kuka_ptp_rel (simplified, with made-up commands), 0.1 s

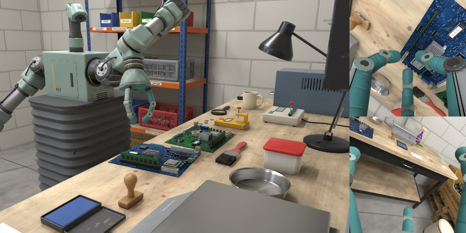R joints 32 25 7 123 -107 97 -142, 429 -119 202, 19 98 -7, 98 -20 -1, 142, tips 0 -82 147, 71 41 147, -71 41 147. L joints 23 136 -36 129 -96 58 -109, 287 545 147, 28 27 -92, -33 -87 -36, 26, tips 0 21 147, 18 -10 147, -18 -11 146. Torso joints 315. Camera 974 1078 383, -83 -49 -25, -51 86 1

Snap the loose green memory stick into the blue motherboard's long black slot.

END
